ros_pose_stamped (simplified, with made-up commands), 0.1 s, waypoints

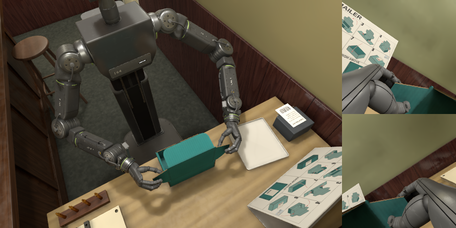R 571 -108 1020, 45 87 -21, 90 -44 9, 21, tips 13 22 104, 17 55 105, 4 55 105, -10 56 102, -23 57 92. L 594 164 1020, 27 -94 -21, -96 -26 -9, 21, tips 13 -23 104, 17 -56 105, 3 -56 105, -10 -55 102, -23 -58 92. Base. Camera 887 -135 1818, -55 20 -81, 47 88 -10
right_pose: {position: {x: 0.5705, y: -0.1084, z: 1.0198}, orientation: {x: -0.644, y: -0.435, z: -0.552, w: 0.304}}
right_gripper: {position: 0.0205}
right_thumb: {thumb_x: 0.0128, thumb_y: 0.0218, thumb_z: 0.1040}
right_index: {index_x: 0.0174, index_y: 0.0546, index_z: 0.1054}
right_middle: {middle_x: 0.0035, middle_y: 0.0554, middle_z: 0.1050}
right_ring: {ring_x: -0.0101, ring_y: 0.0561, ring_z: 0.1019}
right_little: {little_x: -0.0228, little_y: 0.0569, little_z: 0.0917}
left_pose: {position: {x: 0.5938, y: 0.1635, z: 1.0195}, orientation: {x: 0.600, y: -0.495, z: 0.520, w: 0.354}}
left_gripper: {position: 0.0209}
left_thumb: {thumb_x: 0.0129, thumb_y: -0.0228, thumb_z: 0.1043}
left_index: {index_x: 0.0173, index_y: -0.0563, index_z: 0.1049}
left_middle: {middle_x: 0.0035, middle_y: -0.0562, middle_z: 0.1047}
left_ring: {ring_x: -0.0103, ring_y: -0.0550, ring_z: 0.1022}
left_little: {little_x: -0.0232, little_y: -0.0576, little_z: 0.0921}
base: {forward: 0.0000, left: 0.0000, turn_left: 0.000}

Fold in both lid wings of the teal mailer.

right_pose: {position: {x: 0.5707, y: -0.1086, z: 1.0194}, orientation: {x: -0.645, y: -0.434, z: -0.552, w: 0.302}}
right_gripper: {position: 0.0114}
right_thumb: {thumb_x: 0.0128, thumb_y: 0.0256, thumb_z: 0.1040}
right_index: {index_x: 0.0174, index_y: 0.0479, index_z: 0.1054}
right_middle: {middle_x: 0.0035, middle_y: 0.0488, middle_z: 0.1050}
right_ring: {ring_x: -0.0101, ring_y: 0.0508, ring_z: 0.1019}
right_little: {little_x: -0.0228, little_y: 0.0502, little_z: 0.0917}
left_pose: {position: {x: 0.5939, y: 0.1637, z: 1.0195}, orientation: {x: 0.600, y: -0.495, z: 0.520, w: 0.354}}
left_gripper: {position: 0.0132}
left_thumb: {thumb_x: 0.0129, thumb_y: -0.0269, thumb_z: 0.1043}
left_index: {index_x: 0.0173, index_y: -0.0519, index_z: 0.1049}
left_middle: {middle_x: 0.0035, middle_y: -0.0509, middle_z: 0.1047}
left_ring: {ring_x: -0.0103, ring_y: -0.0484, ring_z: 0.1022}
left_little: {little_x: -0.0232, little_y: -0.0499, little_z: 0.0921}
base: {forward: 0.0004, left: -0.0008, turn_left: 0.001}
